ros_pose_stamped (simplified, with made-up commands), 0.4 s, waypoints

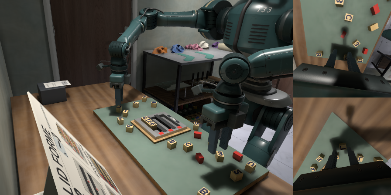R 549 -213 75, 1 1 -100, -60 -80 -1, 32. L 468 235 104, 0 0 -100, -100 3 0, 32. Base. Camera 868 521 423, -48 -79 -39, -86 51 4
right_pose: {position: {x: 0.5492, y: -0.2130, z: 0.0745}, orientation: {x: -0.948, y: 0.318, z: -0.003, w: 0.004}}
right_gripper: {position: 0.0318}
left_pose: {position: {x: 0.4680, y: 0.2354, z: 0.1042}, orientation: {x: -0.698, y: 0.716, z: 0.000, w: 0.001}}
left_gripper: {position: 0.0318}
base: {forward: 0.0000, left: 0.0000, turn_left: 0.000}

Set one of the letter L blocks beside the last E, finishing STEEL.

right_pose: {position: {x: 0.5500, y: -0.2172, z: 0.0732}, orientation: {x: -0.941, y: 0.339, z: -0.004, w: 0.000}}
left_pose: {position: {x: 0.4680, y: 0.2355, z: 0.1044}, orientation: {x: -0.698, y: 0.716, z: 0.000, w: 0.001}}
